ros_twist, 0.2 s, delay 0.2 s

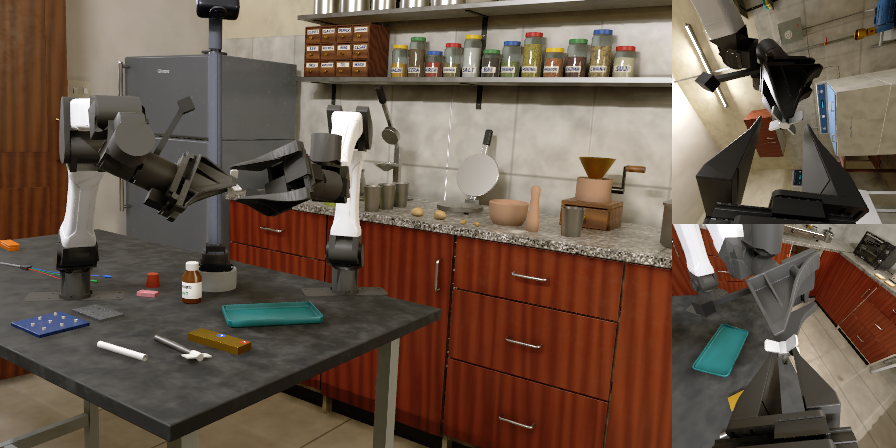R 424 3 293, -11 90 -43, 85 31 44, 21. L 416 22 291, 61 -78 15, 41 15 -90, 56. Camera 1540 -62 412, -96 22 -16, 21 98 4

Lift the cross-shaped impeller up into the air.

right_twist: {linear: {x: 0.000, y: 0.000, z: 0.000}, angular: {x: 0.00, y: 0.00, z: 0.00}}
right_gripper: {position: 0.016}
left_twist: {linear: {x: 0.007, y: -0.014, z: -0.011}, angular: {x: 0.01, y: 0.02, z: 0.00}}
left_gripper: {position: 0.056}
